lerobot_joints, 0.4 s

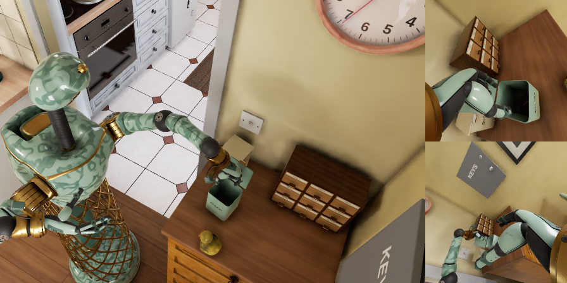R joints 151 87 82 128 121 44 -68, 317 -131 330, 11 99 5, 96 -9 -27, 81, tips 13 -10 103, 18 89 104, 3 90 105. L joints 127 16 57 39 103 87 -125, 527 226 173, -9 -7 -99, -76 -63 12, 33, tips 13 -8 104, 13 -71 105, 5 -37 62. Torso joints 778. Camera 716 -342 1145, -26 55 -79, 83 55 11
{"right_j1.pos": 150.9, "right_j2.pos": 87.5, "right_j3.pos": 81.9, "right_j4.pos": 128.0, "right_j5.pos": 121.2, "right_j6.pos": 44.4, "right_j7.pos": -68.1, "right_grip.pos": 100, "right_thumb_x.pos": 12.6, "right_thumb_y.pos": -10.3, "right_thumb_z.pos": 103.3, "right_index_x.pos": 17.8, "right_index_y.pos": 89.0, "right_index_z.pos": 104.3, "right_middle_x.pos": 3.4, "right_middle_y.pos": 89.6, "right_middle_z.pos": 105.3, "left_j1.pos": 126.6, "left_j2.pos": 16.4, "left_j3.pos": 56.7, "left_j4.pos": 39.4, "left_j5.pos": 102.7, "left_j6.pos": 87.1, "left_j7.pos": -125.4, "left_grip.pos": 41, "left_thumb_x.pos": 12.9, "left_thumb_y.pos": -7.7, "left_thumb_z.pos": 104.1, "left_index_x.pos": 13.1, "left_index_y.pos": -70.5, "left_index_z.pos": 105.0, "left_middle_x.pos": 5.4, "left_middle_y.pos": -36.8, "left_middle_z.pos": 62.0, "t1.pos": 777.6}

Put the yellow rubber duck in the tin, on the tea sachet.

{"right_j1.pos": 150.9, "right_j2.pos": 87.5, "right_j3.pos": 81.9, "right_j4.pos": 128.0, "right_j5.pos": 121.2, "right_j6.pos": 44.5, "right_j7.pos": -68.1, "right_grip.pos": 100, "right_thumb_x.pos": 12.6, "right_thumb_y.pos": -10.3, "right_thumb_z.pos": 103.3, "right_index_x.pos": 17.8, "right_index_y.pos": 89.0, "right_index_z.pos": 104.3, "right_middle_x.pos": 3.4, "right_middle_y.pos": 89.6, "right_middle_z.pos": 105.3, "left_j1.pos": 128.0, "left_j2.pos": 17.4, "left_j3.pos": 56.2, "left_j4.pos": 45.9, "left_j5.pos": 102.1, "left_j6.pos": 85.6, "left_j7.pos": -116.9, "left_grip.pos": 49, "left_thumb_x.pos": 12.9, "left_thumb_y.pos": -3.7, "left_thumb_z.pos": 104.1, "left_index_x.pos": 13.1, "left_index_y.pos": -74.5, "left_index_z.pos": 105.0, "left_middle_x.pos": 5.4, "left_middle_y.pos": -36.8, "left_middle_z.pos": 61.8, "t1.pos": 777.6}
